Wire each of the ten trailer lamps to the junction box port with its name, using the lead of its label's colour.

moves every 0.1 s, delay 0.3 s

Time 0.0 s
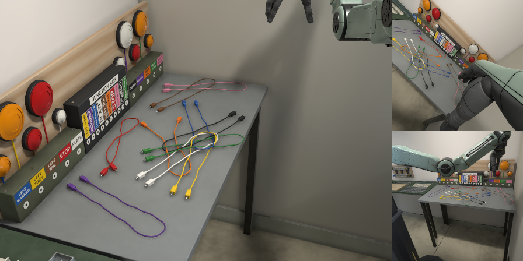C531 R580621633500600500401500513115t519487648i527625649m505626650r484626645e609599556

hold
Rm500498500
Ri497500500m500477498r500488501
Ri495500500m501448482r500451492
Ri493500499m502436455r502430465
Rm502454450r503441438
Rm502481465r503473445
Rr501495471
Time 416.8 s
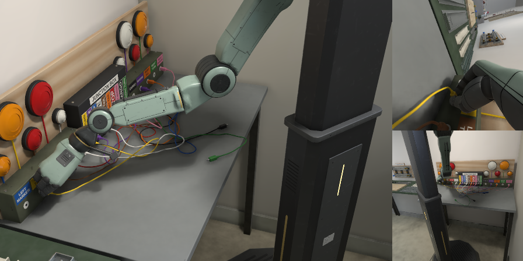C531 R391701501440577523465500406000t522543649i521569650m508554576r487552568e512631539

R492500504
hold
Rt501525490
R492500505500501501500
R493500504t501522492i504479492
R498500502t500518494i503483494
R502500500t500512496i502488496
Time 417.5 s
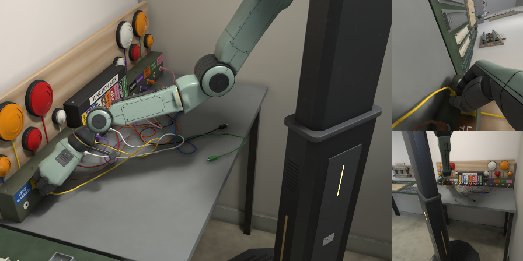C531 R391701501440577523465500406000t522543649i522569650m508554576r487552568e511630539

R502500499t500504499i499496499
Rt501500500i499500500
R502499500t501500500
R501497500t501500500i500500499
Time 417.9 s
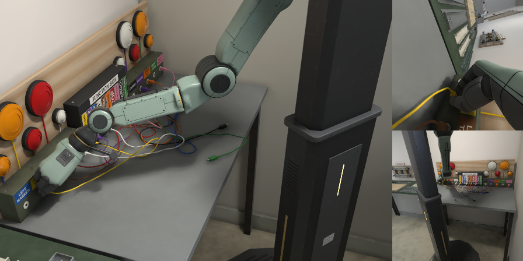C531 R391701501440577523464500407000t521543649i522570650m508554576r487552568e513631539

R501495499t501500499i500500499
R502493499t501498499i500502499
R504492500
R505492499t500498500m500499502r500499502
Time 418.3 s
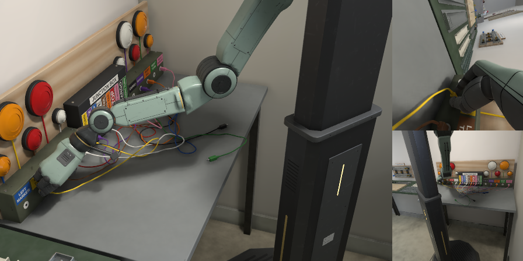C531 R391701501440577523464500407003t521541649i521572650m508554576r487552568e513632539

R511489498t498496501i499504501m500501505r500498506
R518486499500501500500m500500506r500499506
R524485506500503500500t498497500m500499504r500499507
R527487515500505500500m500497506r500499506
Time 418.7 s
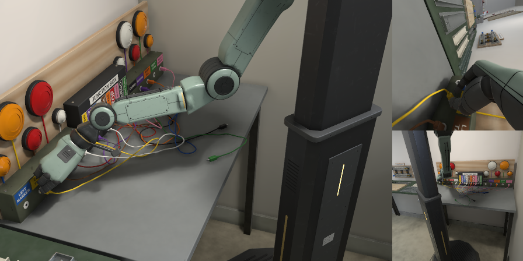C531 R393697500440576523464500407005t522539648i521573649m508554576r487552568e516633539

R527491527500508500500m500498505r500498505
R525495537500511500500m500499504
R524498543500512500500m500500503
R523499545500512500500
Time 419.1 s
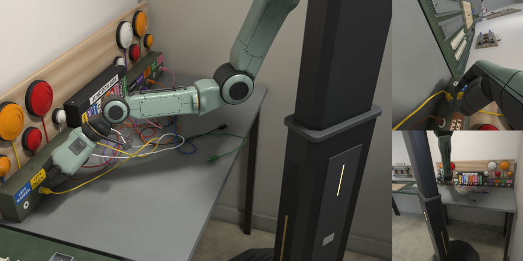C531 R403691502441576525461500408010t520535649i521577650m508552583r487550577e527639542

R523500547501512500500m499501502
R523501547501512500500
R523501546501513500500
R522501546501513500500m500501501
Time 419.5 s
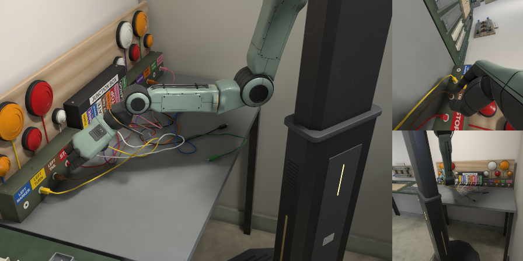C531 R414690520446577534446499416010t520535648i521577650m508551588r487548579e542643547

R522501547501512499500
R523501547500512499500
R523501547500513500500
R523501546501513500500
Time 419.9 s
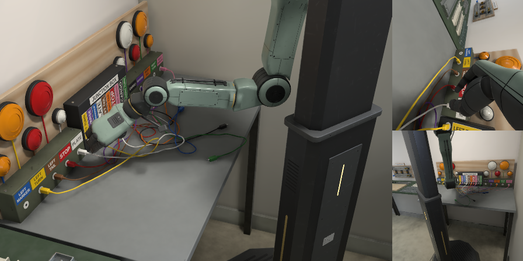C531 R425690540453577543432499427010t520535648i521577650m508552589r487548579e556645551

R522501546501512500500
R522501547501512500500
R522501547501513500500
R523501547501513500500
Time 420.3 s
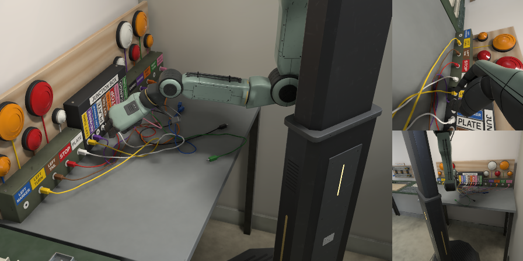C531 R437690560461577551420499440010t520535648i521577650m508553590r487548579e567646552

R523500547501512500500
R523500547501512499500
R522501547501513499500
R522502547501513500500
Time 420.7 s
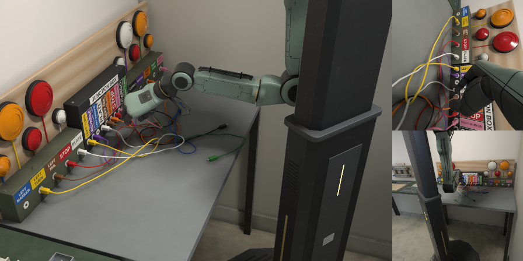C531 R448690580471577557410499456010t520535648i521577650m508553590r487548579e574645550

R522501547501512500500
R522501547501512499500
R522502547501513499500
R522505547501513500500
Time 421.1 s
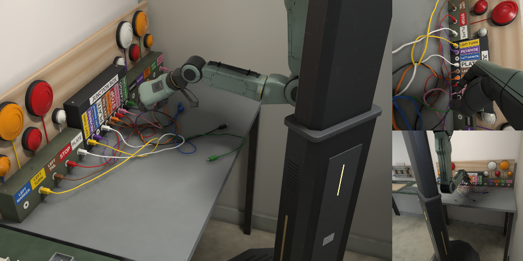C531 R459690600482577561404499473010t520535648i521577650m508553590r487548579e578645547

R522508547501512500500
R521511546501512500500
R519512541501511499500
R516512535501509499500
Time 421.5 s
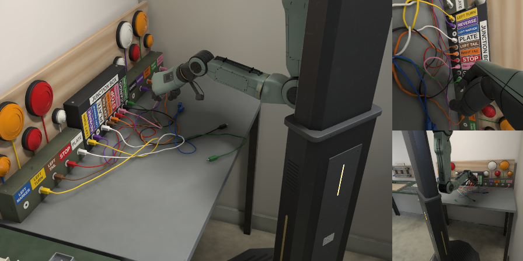C531 R470691620493577563400499490010t520535648i521577650m508553590r487548579e576645544

R512509525501506500500
R507505516501504500500
R504503507
R501501502
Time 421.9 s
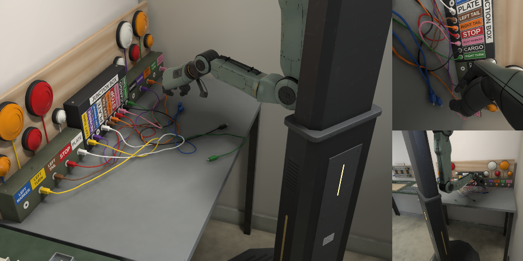C531 R479695637503577564400500506010t520535648i521577650m508553590r487548579e571645545

hold
hold
R499506501500501500500
R497512501500502500500
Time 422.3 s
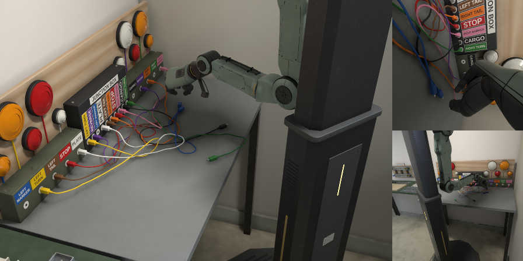C531 R481697641506577564400499509010t520535648i521577650m508553590r487548579e570645545

R496518500500503499500
R495521500
R497519501500501500500
R499515500500501500500
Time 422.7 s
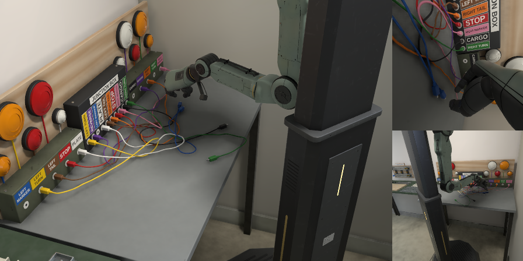C531 R481700642507577564401500511010t520535648i521577650m508553590r487548579e569645546

R500510499
R500505500
R500502500
R500501500
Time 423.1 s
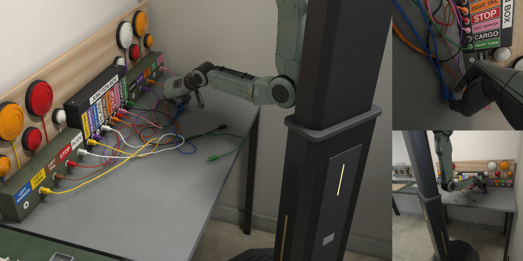C531 R480708642509577564401501514010t520535648i521577650m508553590r487548579e568646548

Rt499501500i500497500
Rt500504500i501494500
Ri501494500
R500500500t500504500i501494500
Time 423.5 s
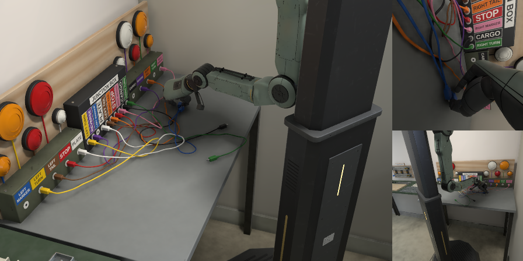C531 R480709642509577564401501514010t520535648i521577650m508553590r487548579e568646548

Rt500504500i501494500
hold
Rt501505498i501493497m500500499
Rt501512496i502487495m500499496r500500497
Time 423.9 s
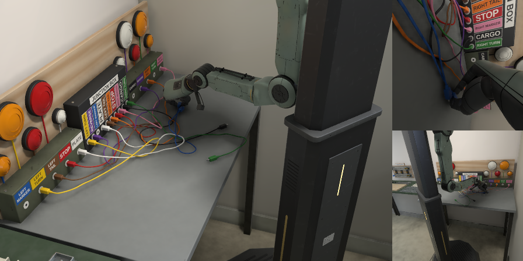C531 R480709642509577564401500514003t520539649i522570651m508553590r487548579e568646548

Rt502518494i503482493r500500496
Ri503484494m500500496
R500501500i503483494m500500496r500500497
Rm500500496r500500497
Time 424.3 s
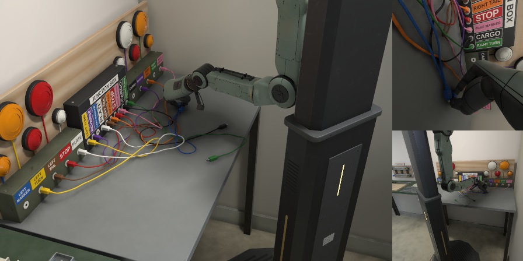C531 R480709642509577564401500514001t520540648i522568650m508552587r487548578e568646548

Rm500500496r500500497
R498500500m500500496r500501497
R494497499500498500500m500500496r500501497
R486493499500495500500
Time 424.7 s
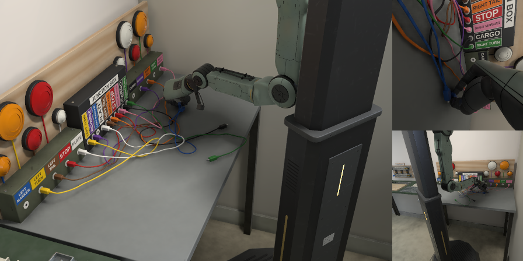C531 R480709642509576564401500514000t519541648i523568650m508552582r487548573e567646548

R480489498500492500500t503517495i501483493m500501497r500501497
R478485497500490500500
R480485496500489500500
R485487496499491500500t504517495m500501499r500502499
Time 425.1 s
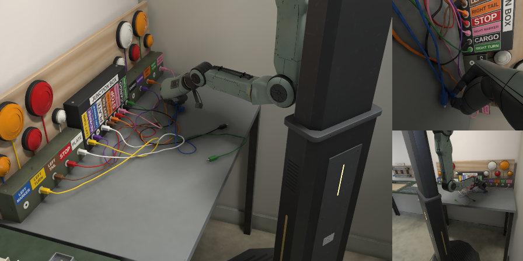C531 R475707642506576564400500509000t519541648i524568650m508552578r487549570e566646549

R491491497499494500500
R496495498500497501500
hold
hold
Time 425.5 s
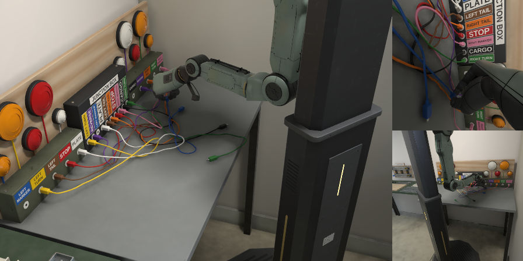C531 R467701640497577564400501494001t519540648i522567650m508554576r487551568e563646552

hold
hold
R499498497500498500500
R497495493500495500500t504519494
R495490486499491500500
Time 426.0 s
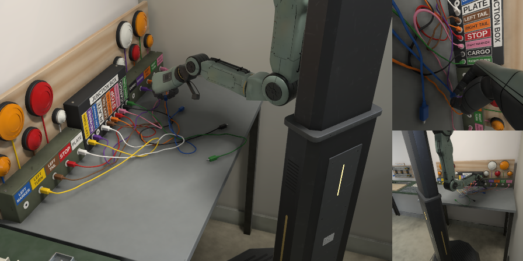C531 R467700640495576564400500493001t519540648i522567650m508554576r487552567e563646552

R493486480499487500500
R491484474500484500500
R490483471500482500500
R489485469500481500500
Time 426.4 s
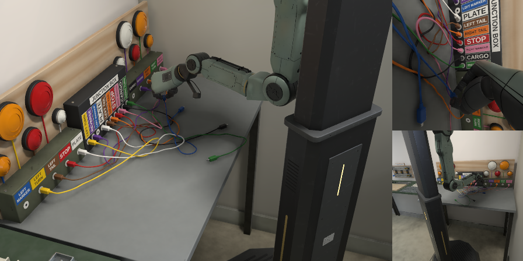C531 R465698637491577564401500485001t520541648i522568650m508554576r487552567e564646551

R489488468499481500500
R489492467499481500500
R489495466499481500500
R489497465499481500500
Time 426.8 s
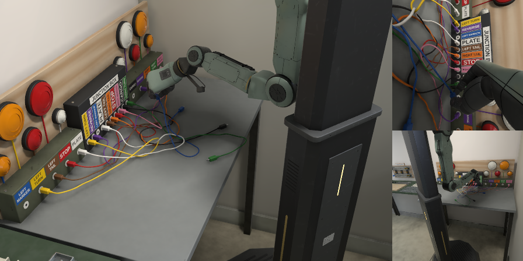C531 R460691624475576560408500460001t520541648i522568650m508554576r487552567e566646550

R488497466500480500500
R487498466500480500500
R485499465499481500500
R482502464499481500500
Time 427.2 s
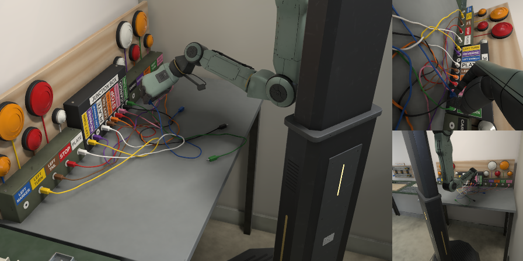C531 R454689609459577550423500436001t520541648i522568650m508554576r487552567e566646550

R479505464499481500500
R474508466499482500500
R470510468499484500500
R468513473499488500500
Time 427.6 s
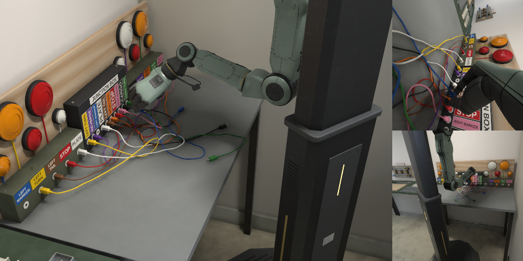C531 R446688593447576536444501417001t520541648i522568650m508554576r487552567e562646553

R468516480499493500500
R471517488
R476516495500500500500
R484512499500501500500
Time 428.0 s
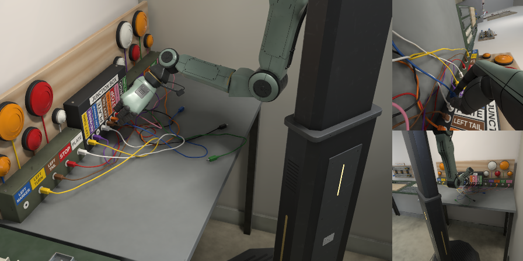C531 R433693580440577523465500407001t520541648i522568650m508554576r487552567e551645558

R491508501
R497504501
hold
hold
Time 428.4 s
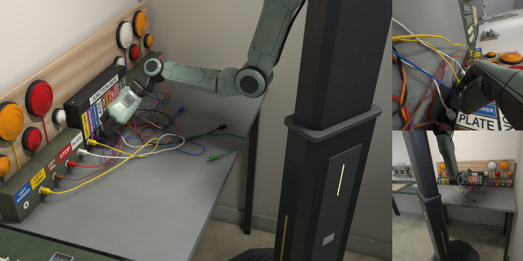C531 R423700577440577522466500406001t520541648i522568650m508554576r487552567e542643561

hold
R497500501
R495501502
R493501502
R493501502
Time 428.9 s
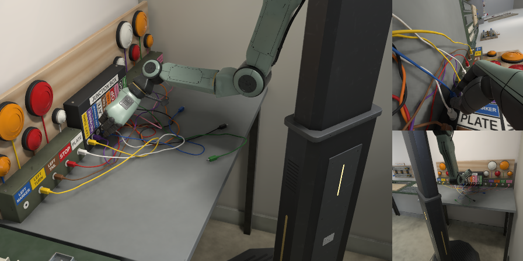C531 R422701577440577522466500406001t520541648i522568650m508554576r487552567e541643561

R494500502
R496500502
R496500502
R495501502
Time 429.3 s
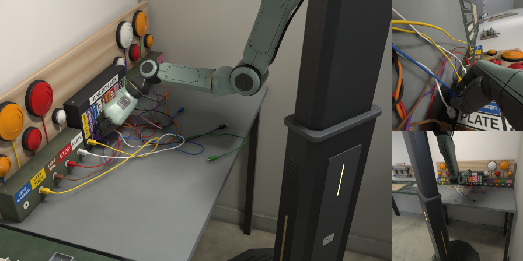C531 R419701578440577522466500406001t520541648i522568650m508554576r487552567e539642562

R495501502
R495501502
hold
hold
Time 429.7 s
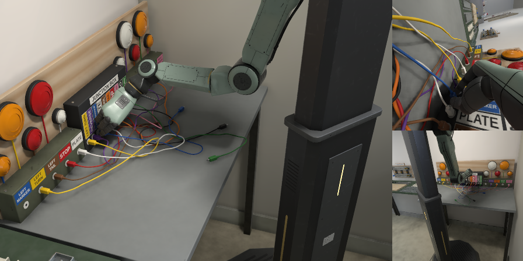C531 R418701578440577522466500406001t520541648i522568650m508554576r487552567e537642563

hold
Rt502522492i504478491
R496502502t502524491i504477490
R495502503
R494502503
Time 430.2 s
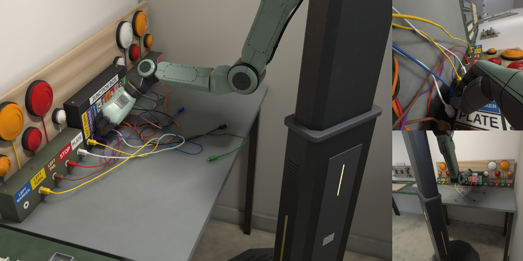C531 R418701578440577522466500406001t521541648i522568650m508554576r487552567e537642563

R493502503
R493502503
R492502503
R492502504
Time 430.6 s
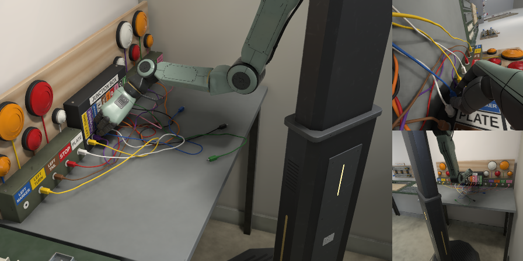C531 R418701578440577521466500406000t521541648i522568650m508554576r487552567e536641563

R491502504
R491502504
hold
R492502503
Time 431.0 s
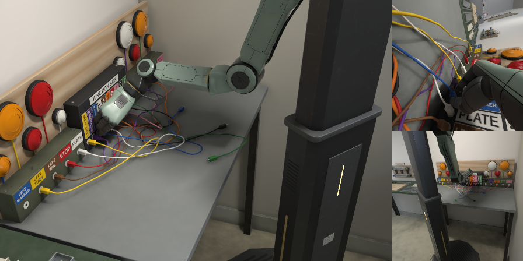C531 R417701579440577521466500406000t521542648i522568650m508554576r487552567e536641564

hold
Rt501523491i504475489
hold
hold
R493502503
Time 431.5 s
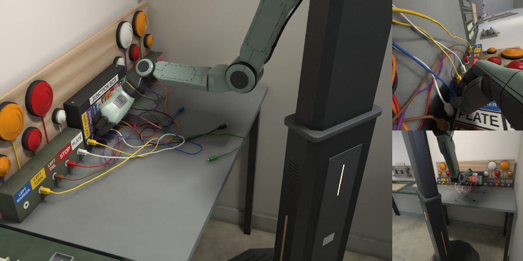C531 R416701579440577521466500406000t521542648i522568650m508554576r487552567e535641564

R494502503t500520493i501478490
R498501501t500516495i501481493
R501500500t500511497i502487496
R501499500t502504499i502495499
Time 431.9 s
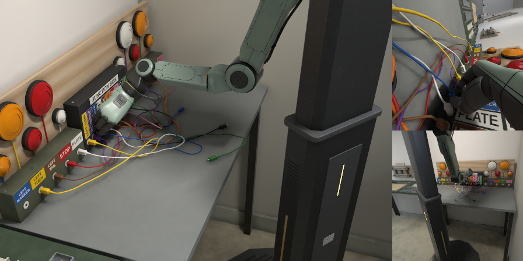C531 R416701579440577521466500406000t522542648i524568650m508554576r487552567e535641564

Rt501500500i501500500
Rt501500500i501500500
Rt501499500i501501500
hold
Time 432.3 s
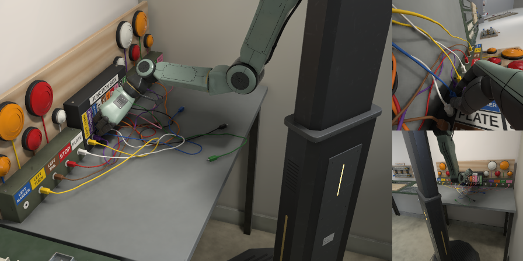C531 R417701579440577522466500406001t520541648i523569651m508554576r487552567e536641563

R501500500t501497499i501502499
R501500500i500503499
Rt500496500
Rt501496501i500503500
Rt498494502i497503500m500498514r500496512
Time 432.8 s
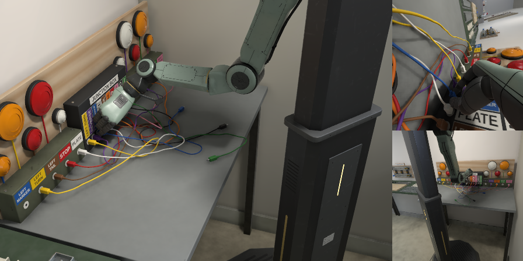C531 R417701579440577522466500406002t521540648i524570650m508554576r487552567e536641564

R501499500t499500501i498498500m500498513r500497511
R501498500t499505499i499493498m500500506r500499505
R501495500t501509498i501490497m500500496r500500497
R502492500t500502499i500497499m500500496r500500497
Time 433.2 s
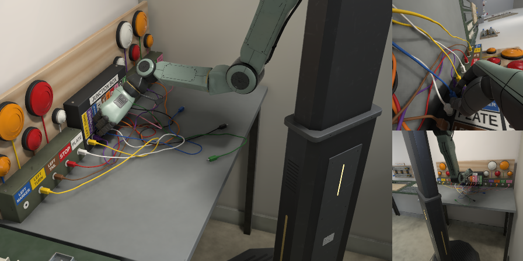C531 R417701579440577522466500406002t521540647i523570649m508553579r487550570e536641564

R503491499t500502500m500500496r500500497
R506492499t500498501i500502501m500500498
R511489497t499497501i499505501m500500503r500500502
R517486497500501500500t499495501i499508501m500500506r500499505
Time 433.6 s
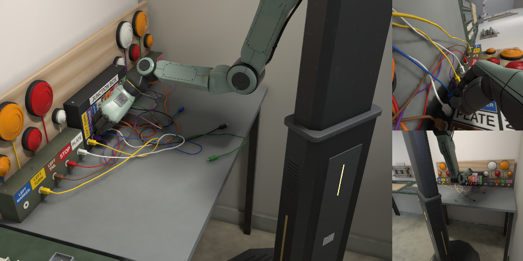C531 R417699579440577522466500406000t521543647i522566648m508552583r487549574e537642563

R523486500500505500500t500494501i499509501m500500506r500499506
R527489505500509500500t500495501m500500503r500500504
R526495512500513500500m500500502
R523500517500516500500
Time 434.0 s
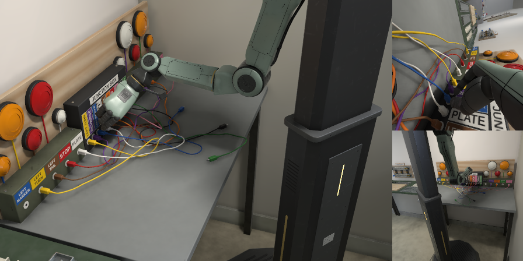C531 R422694577440577522466500406002t520540648i522570649m508552585r487549576e542643561

R520502520500518500500
R519503521500519500500
R520503522501519501500
R520503522501519501500
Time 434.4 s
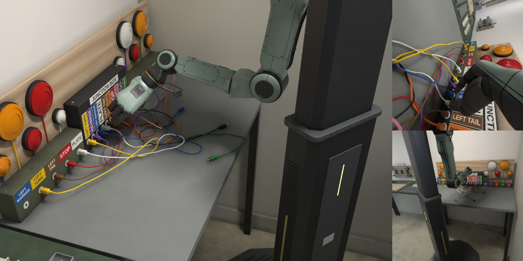C531 R434691582445577533449500414010t520535649i521576650m508552589r487549579e555645556

R520503521500519500500
R520503522500519500500
R519503522501519500500
R519502522501519500500
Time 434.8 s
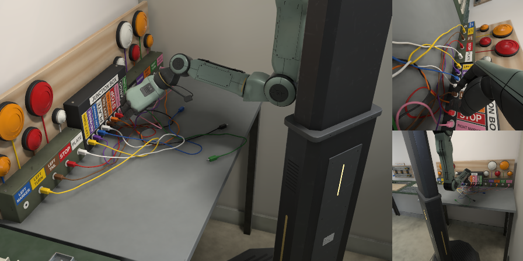C531 R443692592456577547427499432010t520535649i521577650m508552589r487549579e565646551

R519503522501519499500
R519503523501519500500
R519503522501519500500
R519503523501519500500
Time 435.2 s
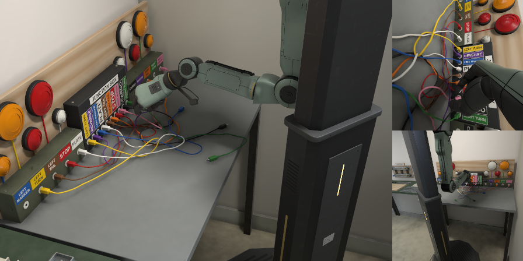C531 R453694602471577557410499456010t520535649i521577650m508552589r487549579e572645548

R519503523500519499500
R519504523500519499500
R519504523501519499500
R519504524501519499500
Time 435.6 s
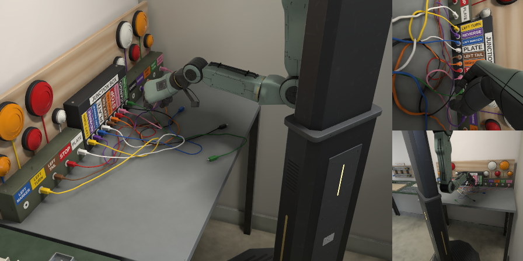C531 R462695612488577563401499483010t520535649i521577650m508552589r487549579e575645546

R519504524501519500500
R519504524501519500500
R517504521500517499500
R514504518500515499500
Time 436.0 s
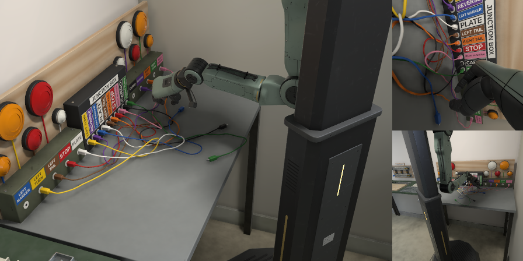C531 R472696622507577563401500511010t520535649i521577650m508552589r487549579e575645546

R510503513501511499500
R506502508501506499500
R503501504500503499500
hold
